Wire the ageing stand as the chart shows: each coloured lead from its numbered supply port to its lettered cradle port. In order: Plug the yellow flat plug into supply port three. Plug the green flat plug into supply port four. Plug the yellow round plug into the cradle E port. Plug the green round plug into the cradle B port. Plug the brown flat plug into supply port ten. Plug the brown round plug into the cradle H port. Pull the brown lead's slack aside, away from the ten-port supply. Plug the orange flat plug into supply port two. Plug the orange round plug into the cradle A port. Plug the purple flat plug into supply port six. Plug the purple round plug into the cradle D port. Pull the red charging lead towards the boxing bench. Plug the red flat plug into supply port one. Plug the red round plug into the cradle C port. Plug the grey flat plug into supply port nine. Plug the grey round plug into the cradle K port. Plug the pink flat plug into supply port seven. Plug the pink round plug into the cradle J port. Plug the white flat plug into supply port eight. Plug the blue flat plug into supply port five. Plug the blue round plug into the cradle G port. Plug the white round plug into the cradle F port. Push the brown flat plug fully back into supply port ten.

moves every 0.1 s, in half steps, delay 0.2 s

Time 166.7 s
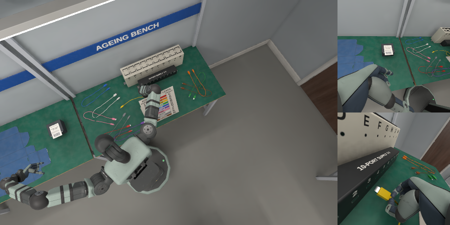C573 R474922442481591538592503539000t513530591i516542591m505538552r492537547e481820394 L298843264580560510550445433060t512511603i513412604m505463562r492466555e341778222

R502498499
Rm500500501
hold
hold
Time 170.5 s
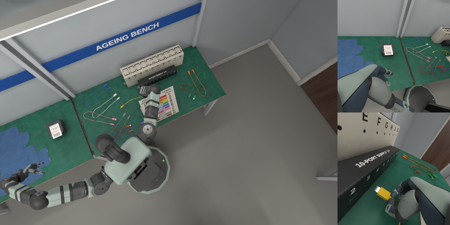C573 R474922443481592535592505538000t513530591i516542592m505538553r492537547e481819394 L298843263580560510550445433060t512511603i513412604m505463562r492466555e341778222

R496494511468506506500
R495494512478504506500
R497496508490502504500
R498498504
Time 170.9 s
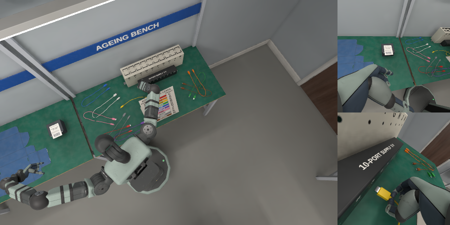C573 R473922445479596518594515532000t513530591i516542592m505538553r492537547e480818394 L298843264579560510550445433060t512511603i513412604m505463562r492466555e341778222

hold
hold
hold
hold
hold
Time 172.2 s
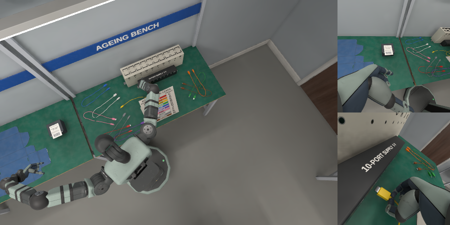C573 R472922445478596515594516531000t513530591i516542592m505538553r492537547e479818394 L298843264579560510550445433060t512511603i513412604m505463562r492466555e341778222

R502498499
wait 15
R500498500
R498498504500502500500
R498498507
R497498508
R497498508
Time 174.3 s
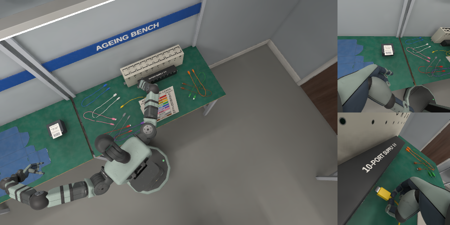C573 R472922446478596515594517531000t513530591i516542592m505538553r492537547e478819394 L298843264579560510550445433060t512511603i513412604m505463562r492466555e341778222

R495498510
R491498514t502507497
R486498515t502508497i501493496
R485496519t503509496i502492495
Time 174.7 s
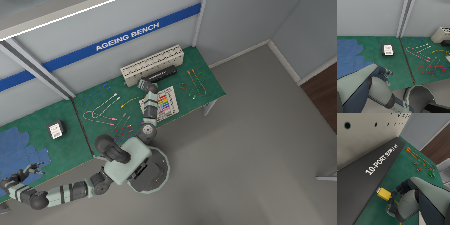C573 R471922448478596515594516530000t513530591i516543592m505538553r492537547e477820394 L298843263579560510550445433060t512511603i513412604m505463562r492466555e341778222

R483496523t503509495i501490494m500500499
R483498517t503510495
Rt504510494i502489493
R494498508
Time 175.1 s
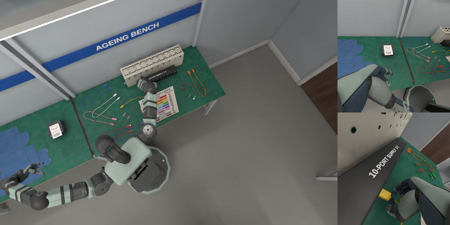C573 R470922449479597514594516530000t512531591i516543592m505538553r492537547e473821394 L298843263579560510550445433060t512511603i513412604m505463562r492466555e341779222

R498498501
R503498495
R506500492
R506498492
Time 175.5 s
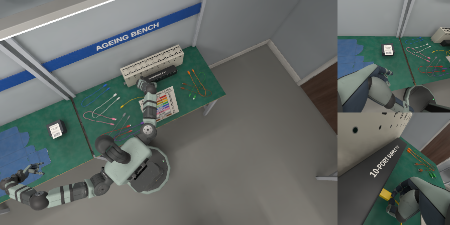C573 R470922449478596515594516530000t513531591i516543592m505538552r492537547e475820394 L298843264580560510550445433060t512511603i513412604m505463562r492466555e341779222

Rt502508496i501492495
Rt501507497i501493496
R503498495t501508496
Rt502509495i501491494
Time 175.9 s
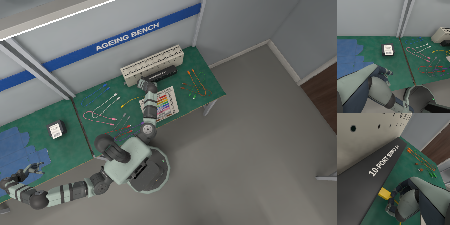C573 R470922449478596515594517531000t514530591i517543592m505538552r492537547e476820394 L298843264580560510550445433060t512511603i513412604m505463562r492466555e341778222

Rt502510495
Rt502511494i502490493
Ri502490493
hold
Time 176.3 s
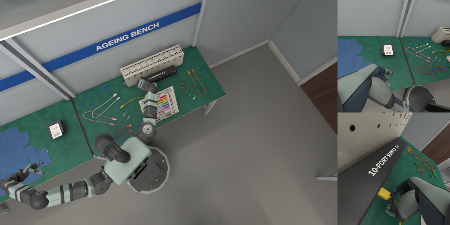C573 R470922448478596515594517530000t514530591i516542592m505538552r492537547e476820394 L298843264579560510550445433060t512511603i513412604m505463562r492466555e341778222

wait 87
R502498499
hold
hold
hold
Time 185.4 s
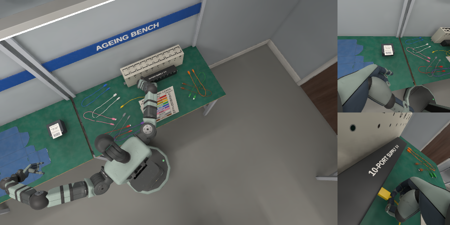C573 R470922448478596515594516530000t514530591i516542592m505538552r492537547e476820394 L298843264579560510550445433060t512511603i513412604m505463562r492466555e341778222

hold
R502498496t501508495i501495495m500500502r500499501
Rt501500499i500504498m500500505r500499504
Rt500494500i498512500m500499508r500497506
Rt500493501i498512501m500499504r500498506
Rt500493500i499510501m500500502r500499504
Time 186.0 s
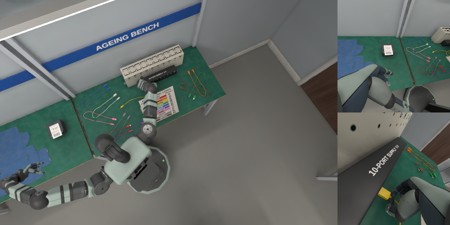C573 R470922448478596515594516530000t515529590i516547590m505537557r492535551e476820394 L298843264580560510550445433060t512511603i513412604m505463562r492466555e341778222

Rt500497500i499504500m500500502r500500503
Ri500501500m500500504
R502496499
R502474493500494500500
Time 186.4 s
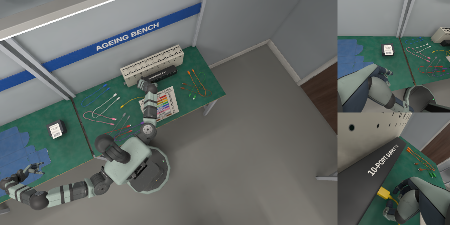C573 R471922448478596515594516530011t514523591i514556591m505537560r492534555e476820394 L298843263579560510550445433060t512511603i513412604m505463562r492466555e341778222

R502448487501484502500
R496424480501470507500
R486408475502456511500
R479410473502446514500
